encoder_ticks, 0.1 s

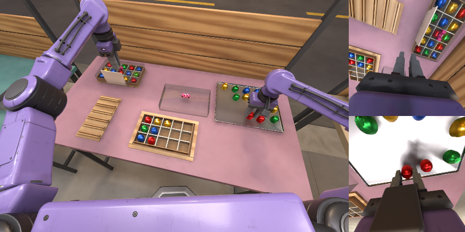R joints 86 75 83 106 -65 -96 75, 471 -375 897, 0 0 -100, -25 -97 0, 31. L joints 91 21 105 41 -57 -125 -31, 673 242 1032, 0 0 -100, 100 -8 0, 17. Torso joints 760. Base. Head -2 58. Camera 120 -3 1461, 53 -2 -85, -3 -100 0
3029,2902,2994,3250,1311,954,2896,31,3080,2284,3244,2512,1394,624,1690,17,760,0,0,2048,2025,2707

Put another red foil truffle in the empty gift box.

3071,2888,3016,3296,1371,873,2988,26,3080,2284,3244,2510,1393,625,1688,17,760,0,0,2048,2026,2707
